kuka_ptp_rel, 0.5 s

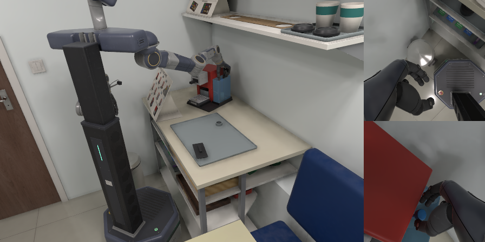R joints 23 71 -56 28 39 -57 24, 730 -341 189, -7 4 -100, 93 -35 -8, 36, tips 15 21 125, 24 72 126, 6 72 125, -10 41 63, -22 39 59. L joints 5 -18 19 116 12 -103 13, 221 243 72, -52 -43 -74, -64 -37 67, 34, tips 15 -22 124, 24 -71 125, 7 -71 125, -10 -40 66, -22 -39 59. Torso joints 693. Base. Camera -915 -952 827, 75 45 -48, 46 -88 -9

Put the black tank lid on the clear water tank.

R: PTP_REL {A1 4.38, A2 1.13, A3 0.59, A4 10.91, A5 -1.26, A6 -10.33, A7 3.65}
R: GRIP(35.4)
R: SET_ring({ring_x 0.0, ring_y -0.1, ring_z 1.0})
L: PTP_REL {A1 -6.34, A2 -7.72, A3 -9.47, A4 11.17, A5 -3.08, A6 5.27, A7 0.08}
L: GRIP(33.8)
